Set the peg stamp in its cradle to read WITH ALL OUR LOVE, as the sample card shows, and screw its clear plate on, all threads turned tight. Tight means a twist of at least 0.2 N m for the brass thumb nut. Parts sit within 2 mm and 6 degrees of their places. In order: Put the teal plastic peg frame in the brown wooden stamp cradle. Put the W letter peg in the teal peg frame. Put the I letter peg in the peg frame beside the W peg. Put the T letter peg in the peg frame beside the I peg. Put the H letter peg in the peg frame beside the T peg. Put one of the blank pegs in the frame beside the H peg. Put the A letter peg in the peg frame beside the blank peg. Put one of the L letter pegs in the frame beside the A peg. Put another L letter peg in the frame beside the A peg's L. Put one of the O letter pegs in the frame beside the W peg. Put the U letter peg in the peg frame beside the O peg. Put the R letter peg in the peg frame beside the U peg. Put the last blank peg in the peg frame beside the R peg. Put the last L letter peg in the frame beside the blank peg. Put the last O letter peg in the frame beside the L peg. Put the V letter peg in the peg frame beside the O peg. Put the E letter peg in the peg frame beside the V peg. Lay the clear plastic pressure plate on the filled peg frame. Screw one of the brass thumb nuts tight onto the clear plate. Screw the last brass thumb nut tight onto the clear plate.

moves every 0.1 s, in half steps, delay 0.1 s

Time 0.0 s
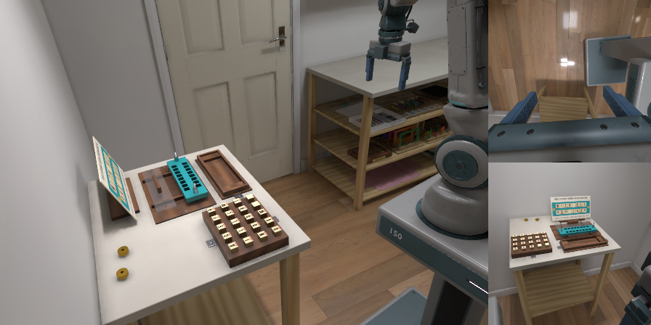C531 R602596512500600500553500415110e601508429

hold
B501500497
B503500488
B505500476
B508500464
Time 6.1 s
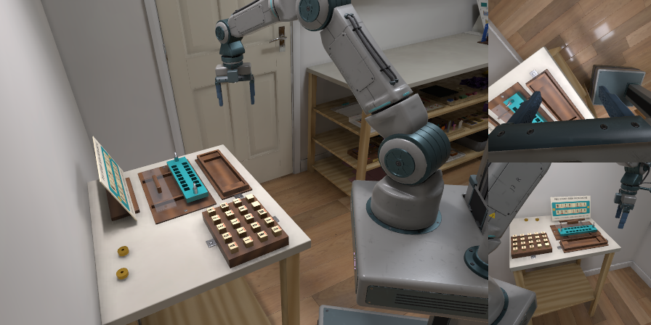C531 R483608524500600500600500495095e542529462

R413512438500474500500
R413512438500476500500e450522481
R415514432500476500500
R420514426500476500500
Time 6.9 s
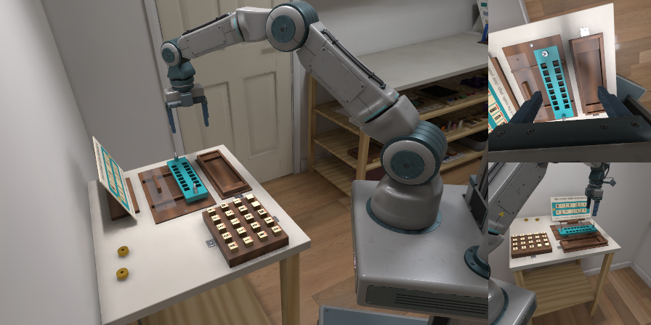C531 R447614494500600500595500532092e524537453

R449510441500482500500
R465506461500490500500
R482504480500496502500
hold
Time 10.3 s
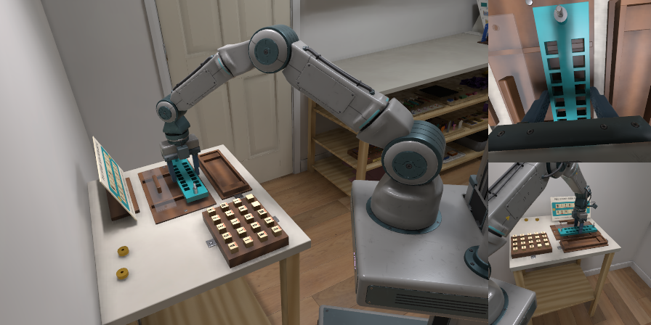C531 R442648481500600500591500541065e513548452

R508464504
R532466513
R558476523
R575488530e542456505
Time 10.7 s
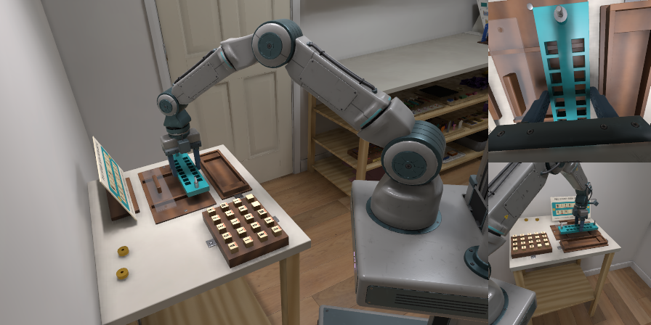C531 R445643483500600500591500541065e517544452

R579494534
R579500532
R575502530
R552512521
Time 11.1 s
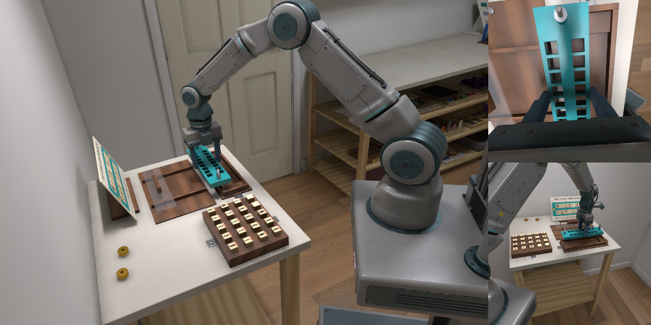C531 R461642489500600500591500541065e526536454

R526520511
R508516504
hold
hold
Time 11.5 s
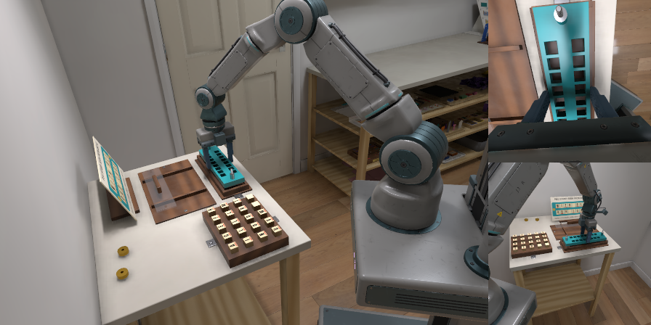C531 R468645492500600500591500542065e529534456

hold
R498502500498500508500
R496504502496500514500
R498504502498502510500
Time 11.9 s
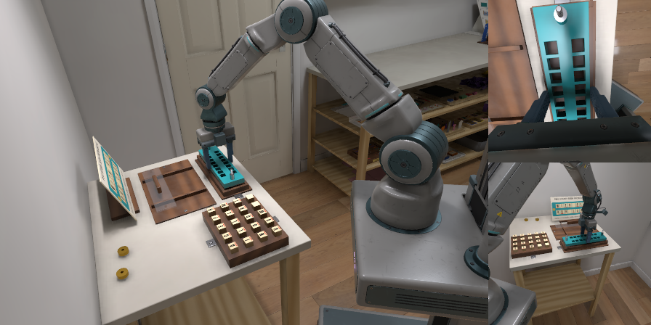C531 R468645492498600500591502542065e530534456

R500504500
R500504496
R504500496
R502500496498500500500
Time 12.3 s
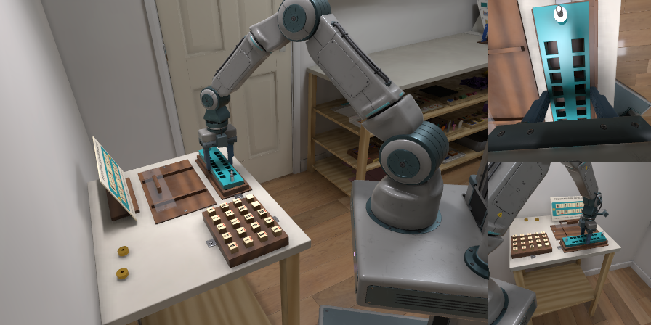C531 R468647492493600499591506541065e531534458

R500502498
R502502500498500498500
R506500502
R504502502502500494500
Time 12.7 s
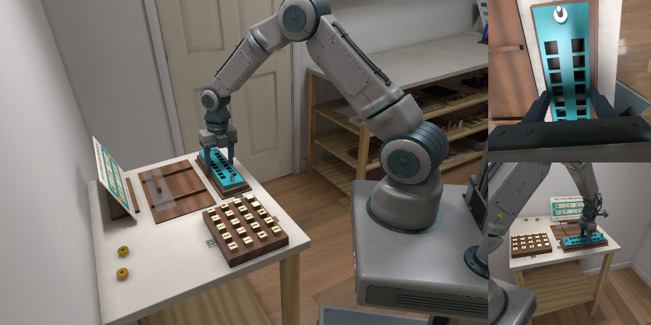C531 R468647492494600498591506541065e531534458

R502504500506500488500
R500506500504500490500
R498506500502500496500
hold
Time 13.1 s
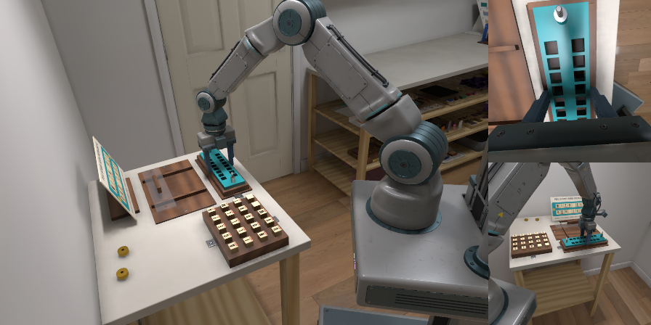C531 R469648492500600500591500541065e528535457

hold
R500502500500500500511
hold
hold
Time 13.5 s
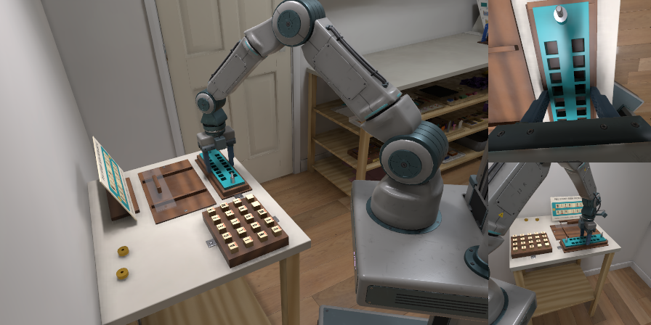C531 R468648492500600500591500541068e528536457

hold
R500496500
R500476500
R502452498500500500496
R510440484
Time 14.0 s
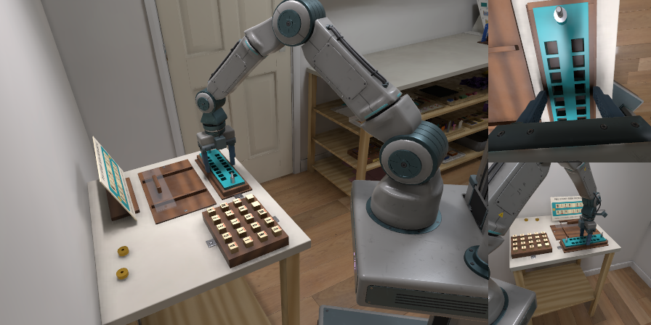C531 R468647492500600500591500541076e529535456

R517444464500500500493
R529464437
R540486417500500500492
R546498409
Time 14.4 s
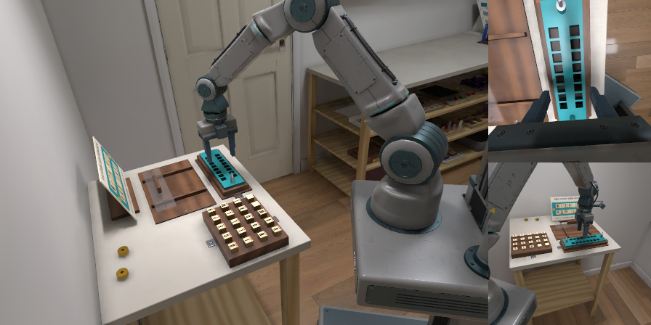C531 R472636485500600501591500541065e535527450

R546500407500500498493
R546500409
R546500409500500500493
R546500409
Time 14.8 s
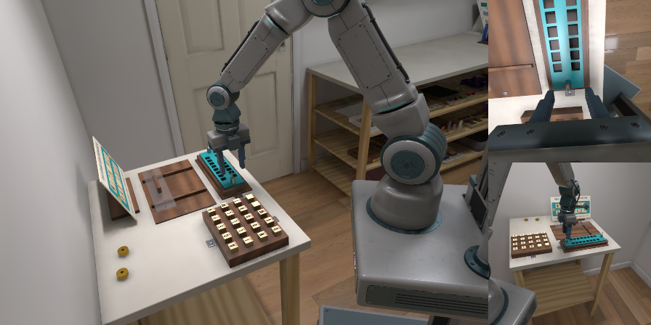C531 R482636464500600501591499541050e542518439

R546500407498500500492
R546500409
R546500411500500498493
R544504411
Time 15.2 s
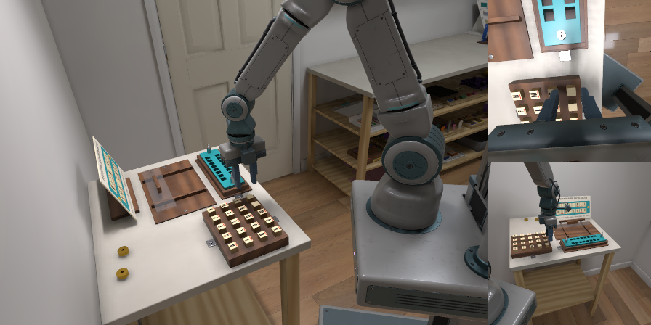C531 R492636444500600501591500541035e549513430

R540512419
R527522447
R513528474
R504520490
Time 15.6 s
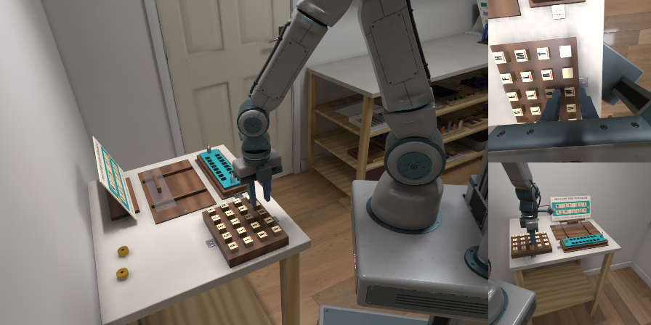C531 R500638428500600501591500541028e553510423

R502506498
hold
hold
R498516500
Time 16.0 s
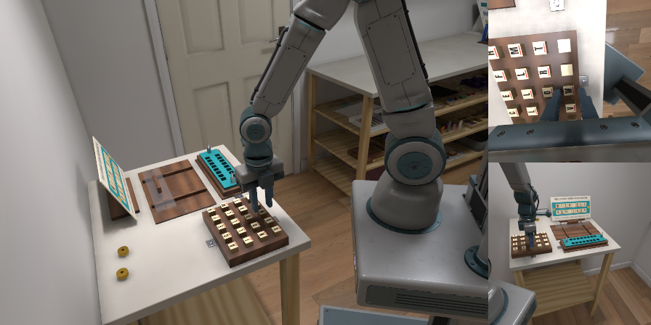C531 R500641427500600501591500541028e551511423

R500530498
R500530500
R500520500
R500510500500500502500
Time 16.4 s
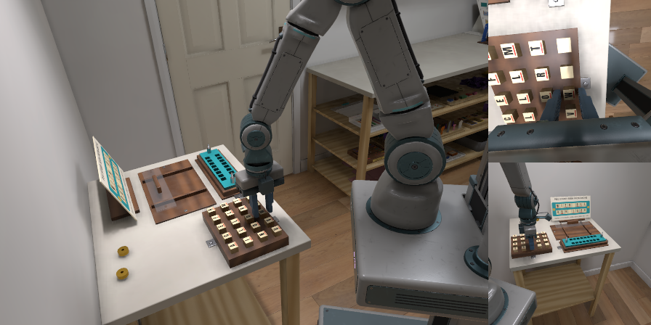C531 R500646427500600500591499541028e547513425

hold
hold
R500500500500500500472
R500500500
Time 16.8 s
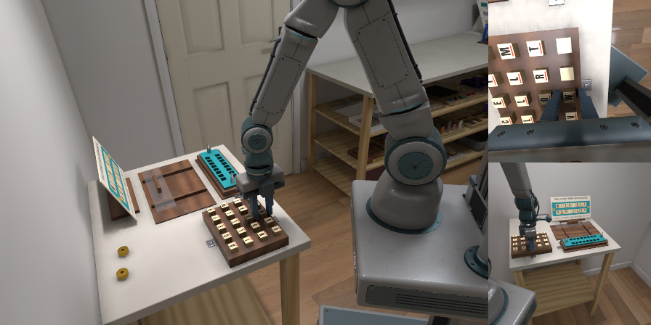C531 R500647427499600500591500541028e546513425

hold
hold
R500496500
R500484500
R500468500
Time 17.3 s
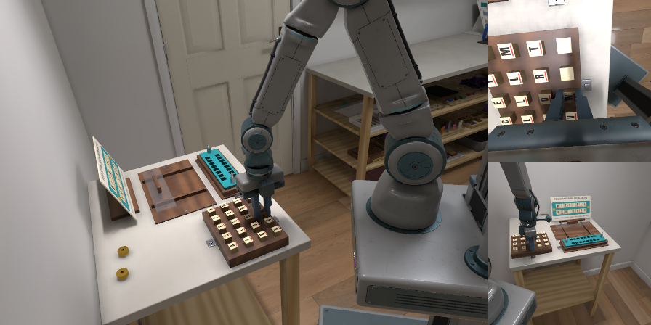C531 R500647427500600500591500541018e546513425

R500446500
R496432506
R483436528
R465450555
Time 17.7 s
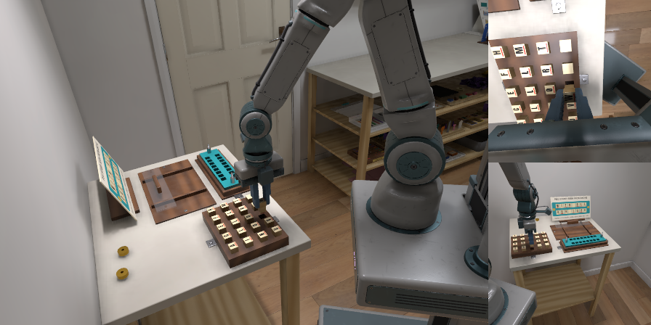C531 R500636427499600501591501541018e555509422

R452474577
R448492587e461518531
R444500591500500500500e455524535
R444500589e453526539
